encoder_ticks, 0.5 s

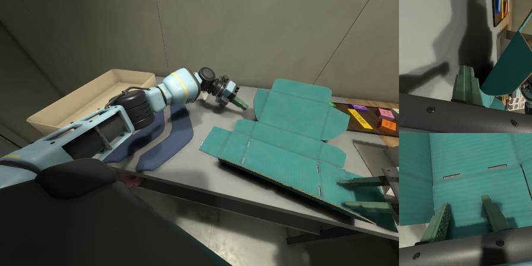R joints 122 61 -94 96 124 -66 -69, 526 -249 818, -4 62 -78, 100 7 0, 51. L joints 110 23 -72 43 131 -62 -8, 732 107 845, 19 -87 -46, -28 -50 82, 0. Torso joints 290. Base. Head 30 47. Camera 216 40 1191, 59 34 -73, 50 -87 0
3431,2745,980,3141,3455,1294,1264,51,3302,2310,1228,2540,3544,1340,1954,0,290,0,0,2048,2386,2582

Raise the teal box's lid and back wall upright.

3422,2740,970,3141,3439,1307,1266,51,3286,2226,1283,2454,3557,1343,1860,0,290,0,0,2048,2386,2582
